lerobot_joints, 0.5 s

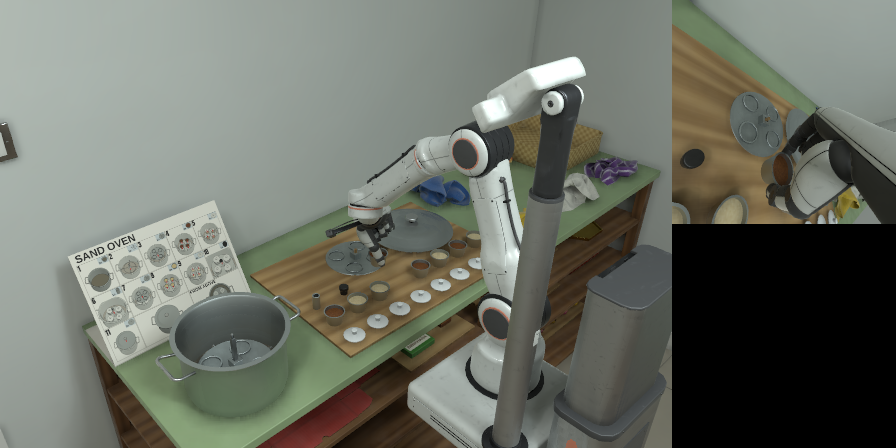R joints -2 14 120 -74 44 64, 592 -110 106, -16 -29 -95, 86 -51 1, 27, tips 22 33 176, 22 100 178, 9 63 89, -14 60 80, -31 60 72. Torso joints 470. Base. Camera -504 925 1110, 67 -54 -51, -64 -77 -2
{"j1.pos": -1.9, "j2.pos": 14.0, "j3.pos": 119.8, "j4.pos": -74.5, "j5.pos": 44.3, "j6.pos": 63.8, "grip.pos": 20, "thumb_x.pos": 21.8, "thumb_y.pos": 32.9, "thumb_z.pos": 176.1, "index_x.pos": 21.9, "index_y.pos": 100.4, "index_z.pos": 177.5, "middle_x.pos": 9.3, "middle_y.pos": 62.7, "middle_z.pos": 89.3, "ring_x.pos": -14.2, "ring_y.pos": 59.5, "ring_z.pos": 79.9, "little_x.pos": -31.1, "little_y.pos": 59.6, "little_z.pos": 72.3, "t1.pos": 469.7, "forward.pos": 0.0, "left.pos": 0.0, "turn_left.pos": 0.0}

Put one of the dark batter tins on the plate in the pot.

{"j1.pos": -17.1, "j2.pos": 9.2, "j3.pos": 118.8, "j4.pos": -69.5, "j5.pos": 59.7, "j6.pos": 60.4, "grip.pos": 9, "thumb_x.pos": 22.7, "thumb_y.pos": 41.2, "thumb_z.pos": 174.2, "index_x.pos": 22.9, "index_y.pos": 90.9, "index_z.pos": 175.7, "middle_x.pos": 9.3, "middle_y.pos": 62.5, "middle_z.pos": 89.4, "ring_x.pos": -14.4, "ring_y.pos": 59.6, "ring_z.pos": 79.8, "little_x.pos": -30.6, "little_y.pos": 59.5, "little_z.pos": 72.1, "t1.pos": 469.7, "forward.pos": -0.2, "left.pos": 0.0, "turn_left.pos": 0.0}
